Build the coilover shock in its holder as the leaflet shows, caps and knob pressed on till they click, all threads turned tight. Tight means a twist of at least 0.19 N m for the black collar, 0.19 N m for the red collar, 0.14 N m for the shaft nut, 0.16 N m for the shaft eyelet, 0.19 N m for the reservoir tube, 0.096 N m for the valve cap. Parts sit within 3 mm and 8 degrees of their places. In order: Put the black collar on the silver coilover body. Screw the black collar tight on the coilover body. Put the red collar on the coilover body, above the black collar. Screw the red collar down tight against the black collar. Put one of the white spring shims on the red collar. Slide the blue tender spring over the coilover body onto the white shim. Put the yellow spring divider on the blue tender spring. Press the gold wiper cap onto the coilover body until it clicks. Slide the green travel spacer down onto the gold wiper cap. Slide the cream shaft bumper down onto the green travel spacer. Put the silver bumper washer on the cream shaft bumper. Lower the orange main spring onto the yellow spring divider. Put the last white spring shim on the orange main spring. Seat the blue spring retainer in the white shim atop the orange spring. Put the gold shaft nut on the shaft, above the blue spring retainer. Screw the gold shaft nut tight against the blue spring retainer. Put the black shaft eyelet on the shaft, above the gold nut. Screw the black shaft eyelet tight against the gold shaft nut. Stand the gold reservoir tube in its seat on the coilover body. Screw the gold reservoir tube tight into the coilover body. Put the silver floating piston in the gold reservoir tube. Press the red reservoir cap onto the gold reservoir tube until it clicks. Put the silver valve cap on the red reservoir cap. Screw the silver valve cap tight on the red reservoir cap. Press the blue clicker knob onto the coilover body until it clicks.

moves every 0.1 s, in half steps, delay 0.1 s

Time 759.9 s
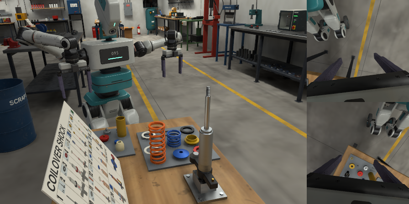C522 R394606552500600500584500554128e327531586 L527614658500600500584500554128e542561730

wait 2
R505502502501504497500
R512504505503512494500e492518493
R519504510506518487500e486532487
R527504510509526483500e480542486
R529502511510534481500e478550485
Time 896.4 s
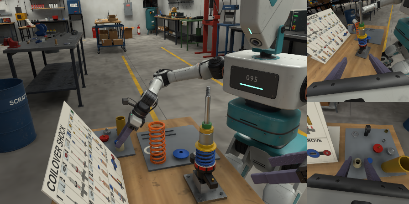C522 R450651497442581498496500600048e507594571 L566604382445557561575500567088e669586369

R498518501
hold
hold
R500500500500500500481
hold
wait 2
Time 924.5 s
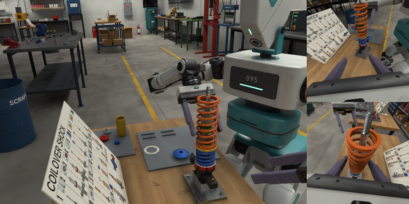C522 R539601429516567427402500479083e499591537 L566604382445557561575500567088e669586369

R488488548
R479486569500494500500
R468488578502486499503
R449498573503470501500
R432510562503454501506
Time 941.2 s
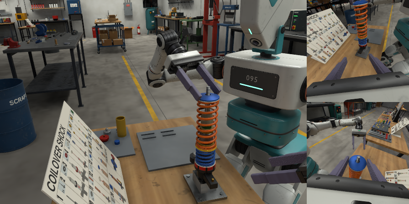C522 R539568429544557430415500447071e498580530 L566604382445557561575500567088e669586369

hold
hold
hold
hold
R487494521
R471490546
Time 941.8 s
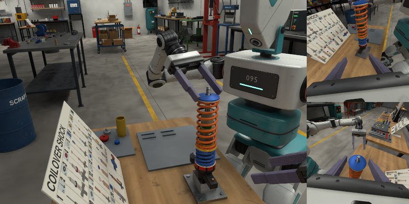C522 R537567432543557430415500447085e498580532 L566604382445557561575500567088e669586369

R454490565500502500497
R443496574499502498487
R430514574496504498500
R416534571495508496482
R406548569495508496500
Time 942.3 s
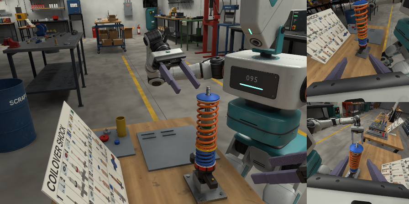C522 R520570450541554427413500451062e500586552 L566604382445557561575500567088e670586369

R403552569494510497488
R403552569495512498500
R401552568497514499489
R398552563503520501500
R395552558507524501500
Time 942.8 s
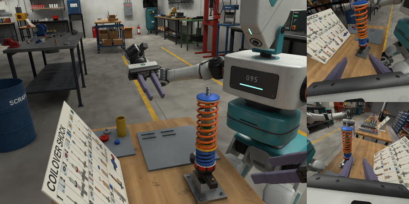C522 R493584468532551420407500463039e507592573 L566604382445557561574500567088e670586369

R393550554511530503500
R391552551514534504500
R389550547518540504500
R387552544523544503500
R385550540526546501500
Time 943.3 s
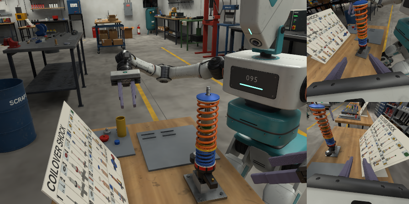C522 R462598482504563422400501495039e510589579 L566604382445557561574500567088e670586369

R384550538527548499500
R383550541526550497500
R387550548523552496500
R394550556517554497500
R398550563511558499500
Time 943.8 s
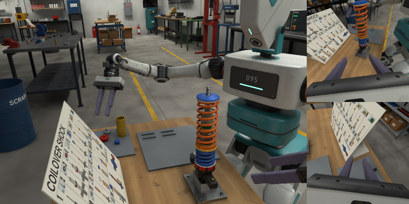C522 R429614497472579445411501546039e506588573 L566604382445557561574500567088e670586369

R406550574504560500500
R414550583499562503500
R419550592495564507500
R425552598493564511500
R432550594493562511500
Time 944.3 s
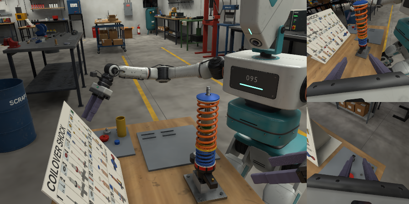C522 R406628522443575468451500587039e510590578 L566604382445557561575500567088e670586369

R438550586494556513500
R447558560497542511500
R457562534497526506500
R468556509498514504500
R480544497
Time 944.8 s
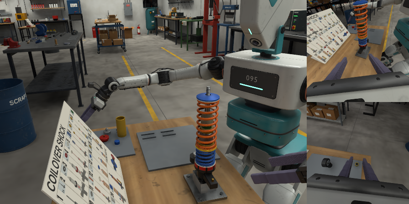C522 R394643534431571484477501597039e510595575 L566604382445557561574500567088e670586369

R490526494
hold
hold
hold
hold
R501520497
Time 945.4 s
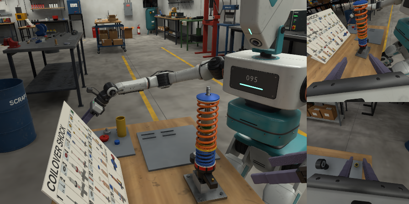C522 R393645534431571484477500597039e509597573 L566604382445557561575500567088e669586369

R500538496
R500544496
R499534498
R502520499
hold
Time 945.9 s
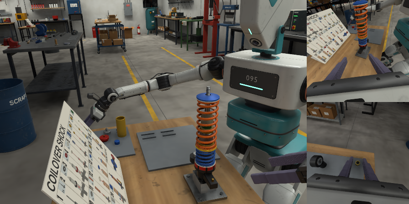C522 R394654533431571484477500597039e509600571 L566604382445557561575500567088e669586369

hold
R500500500500502500471
hold
R500500500
hold
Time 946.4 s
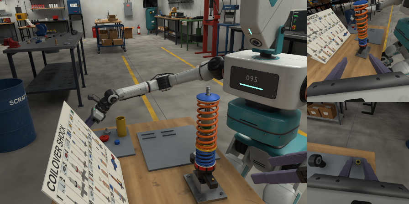C522 R394654533431571484478500598039e509600571 L566604382445557561575500567088e669586369

hold
hold
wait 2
R500496500 L500496500
R500488500e498484501 L500488500e500490500
R500476500e498472501 L500476500e500476500
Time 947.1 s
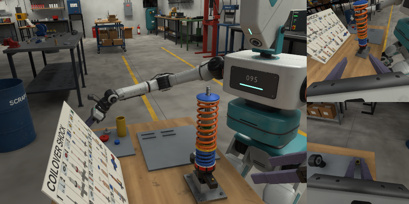C522 R394653533431571484478500598018e509599572 L566603382445557561575500567088e669585369

R500464500e499464498 L500466500e500466500
R500456500e500458500 L500456500e500458500
R500448500e499454503 L500448500e497456499
R500452500e499458503 L500450500e497460499
R500462500e500462500 L500462500e500464500
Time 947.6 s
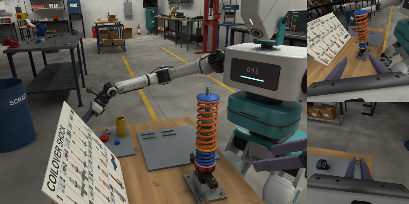C522 R393642533431571484478500598018e509587572 L566592382445557561574500567088e669574369

R500464500e500462500 L500464500e500462500
R500464500e500462500 L500464500e500460500
R500462500e500462500 L500462500e500462500
R500462500e499462498 L500462500e500462500
R500458500e500460500 L500460500e500460500
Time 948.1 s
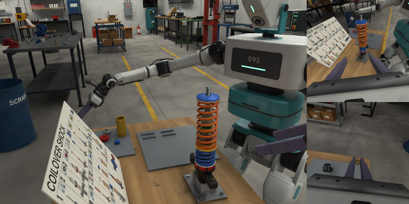C522 R393631533431571484478500598018e509577572 L566581382445557561574500567088e669563369

R500460500e500460500 L500460500e500460500
R500462500e500462500 L500462500e500460500
R500462500e500462500 L500462500e500460500
R500464500e500462500 L500462500e500462500
R500462500e500462500 L500462500e500462500
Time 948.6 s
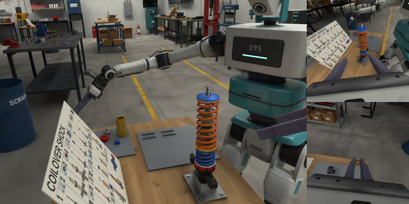C522 R394620533431571484478500598018e509566572 L566569382445557561575500567088e669552369

R500464500e499462498 L500466500e500462500
R500472500e501464497 L500472500e503462501
R500486500e501478497 L500484500e503474501
Le500492500
hold
